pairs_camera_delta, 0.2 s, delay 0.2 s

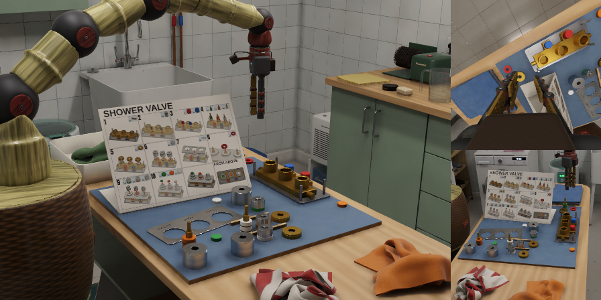R 106 -126 2030, 1 95 32, 13 32 -94, 38. Base. Camera 755, 1 -95 -32

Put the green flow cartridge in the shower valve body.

position x=-68 y=+10 z=+66 rotation rx=+0.1 ry=-12.5 rz=-3.9 | base forward=+0 left=+0 turn_left=+0.0
